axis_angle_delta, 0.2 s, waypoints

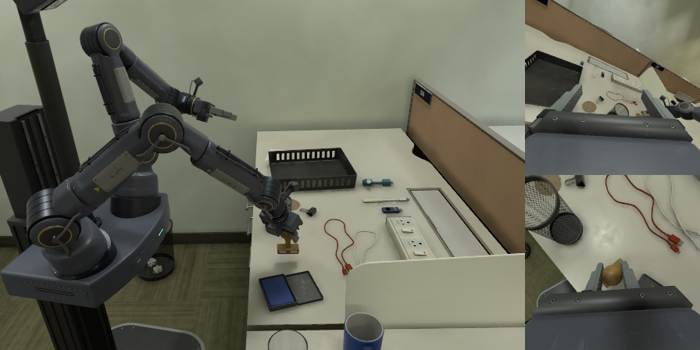R 572 104 89, 20 43 -88, 91 -42 0, 32. L 315 424 345, 97 3 -24, 12 -91 40, 110. Camera 716 -872 796, -20 87 -45, 98 21 -3

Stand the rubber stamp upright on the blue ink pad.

right position: 0.0 -0.9 0.0; rotation: 0.05 -0.13 -0.99 4.5; gripper: 2.2
left rotation: 0.69 -0.73 0.04 0.1
